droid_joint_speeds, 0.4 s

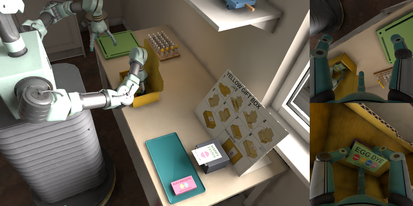R joints 60 -9 -60 61 91 -126 12, 525 93 34, -1 0 -100, 0 100 0, 62, tips 0 -37 146, 34 20 147, -34 20 146. L joints 59 69 -46 116 138 -135 3, 400 390 190, 0 -3 -100, 0 100 -3, 142, tips 0 82 147, 71 -41 147, -71 -41 147. Torso joints 323. Base. Camera 194 -874 1036, 27 61 -74, 92 -39 2

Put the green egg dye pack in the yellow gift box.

[0.00, 0.00, 0.00, -0.01, -0.01, 0.01, -0.01, 0.47, 0.000, -0.033, 0.002, 0.038, 0.018, 0.003, -0.038, 0.018, 0.003, 0.00, 0.00, 0.00, 0.00, 0.00, 0.00, 0.00, 0.00, 0.000, 0.000, 0.000, 0.000, 0.000, 0.000, 0.000, 0.000, 0.000, 0.000, 0.000, 0.000, 0.000]
